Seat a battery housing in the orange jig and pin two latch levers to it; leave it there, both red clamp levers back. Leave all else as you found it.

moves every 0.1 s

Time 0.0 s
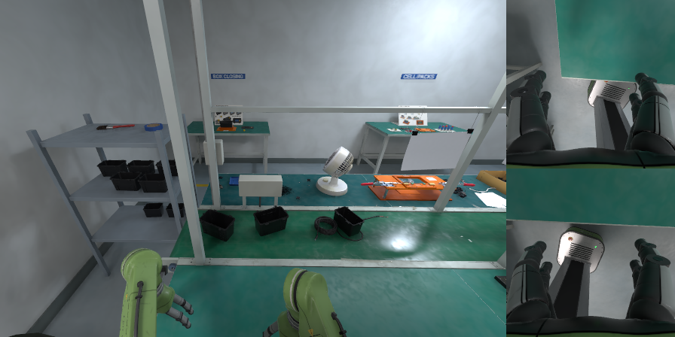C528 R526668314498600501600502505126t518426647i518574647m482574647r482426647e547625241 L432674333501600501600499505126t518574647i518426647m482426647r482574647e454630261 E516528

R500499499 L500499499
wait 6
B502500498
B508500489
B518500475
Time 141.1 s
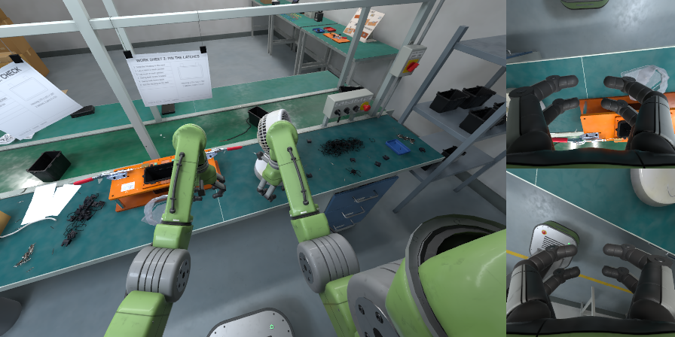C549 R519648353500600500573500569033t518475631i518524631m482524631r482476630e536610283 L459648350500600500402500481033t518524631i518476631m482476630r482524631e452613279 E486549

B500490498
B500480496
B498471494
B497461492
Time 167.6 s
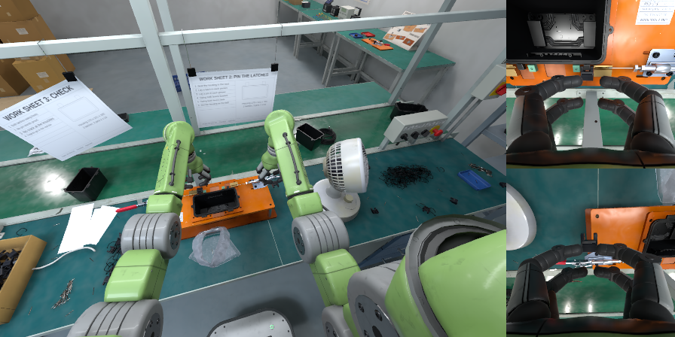C549 R518650367500600500403500477016t518483631i518515632m482512630r482488630e535607294 L442661369500600501402500479021t518519630i518482631m482483631r482518630e446608292 E486549

R480502496500499500500 L475485451500512499500t500497500r500496500
R478502497 L472488451499512500500t500497500m500502500
R478503498 L468492453498512500500t500500499i500502499m500502499
R478504498 L465494456498512500500t500498498i500505497m500505497r500495498
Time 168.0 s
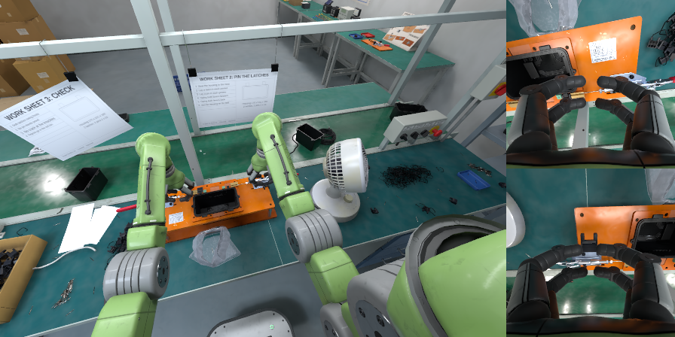C549 R509651367500600500403500476016t518483631i518515632m482512630r482488630e532607295 L430656350500600501400500496014t518516630i518486630m482486631r482515630e442613275 E486549

R477503498 L463496458499512500500t500501500i500501500m500501500r500499500
R478503497 L462497459499512500500t500498500i500503499m500503499r500497499
R477503497 L461497459499512500500t500499501i500498501m500497501r500502501
R477503498 L460497459499512500500i500498501
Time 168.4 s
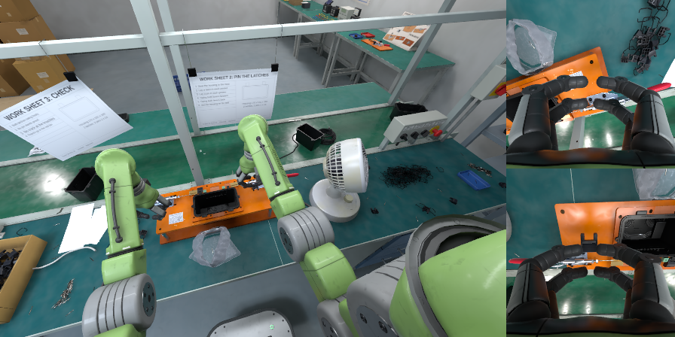C549 R499653366500600500403500476016t518483631i518515632m482512630r482488630e528607296 L414654332501600502401500514010t518514630i518489629m482489629r482512629e438616262 E486549

R478503499 L461497459499512501500m500497501
R478503500 L461497459499512501500
R479504501500500500500 L461497459499512500500
R479505503e493500505 L461497459499512500500e494494484
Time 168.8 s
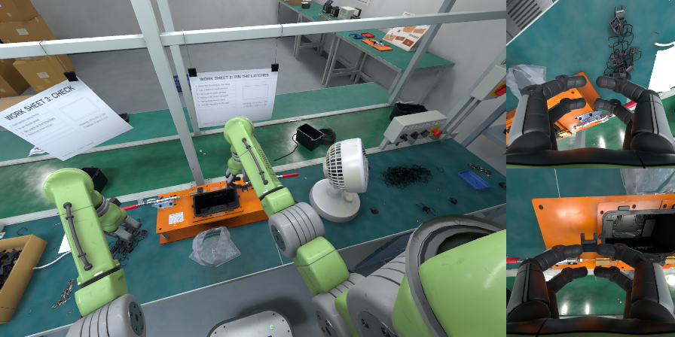C549 R489655367500600500403500476016t518483631i518515632m482512630r482488630e523606299 L397654315501600501405501531012t518514630i518487630m482486630r482514630e435618253 E486549

R479505505e487500510 L461497459499512501500
R480505508e487499512 L462498459499512501500
R482505510 L462503460499512501500e492501491
R484504513 L463508461499512501500
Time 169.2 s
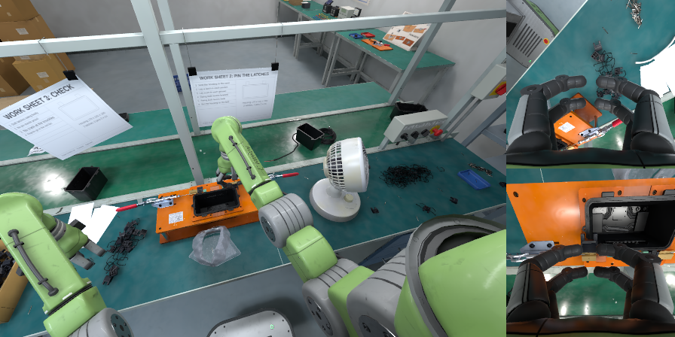C549 R480657370500600499403500476016t518483631i518515632m482512630r482488630e518605304 L380653298501600501412500548012t518514630i518486630m482486630r482514630e432616247 E486549

R487505515e494496508 L465518463499512501500e491508492
R488506516 L468527465500512501500
R489507517 L471533468500512501500
R490507516 L474538472500511501500
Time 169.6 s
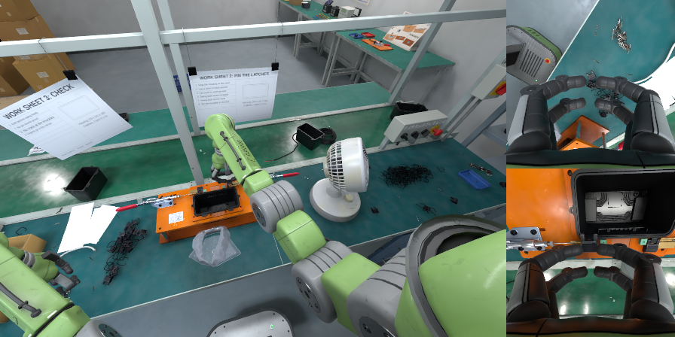C549 R475659376500600499403500476016t518483631i518515631m482512630r482488630e513601311 L367661285501600501421501561012t518514630i518486630m482486630r482514630e428622244 E486549

R492510513 L481545480500508501500
R495511509e496498506 L489548487e500519496
R498510505 L496544493
R501509503 L500534497
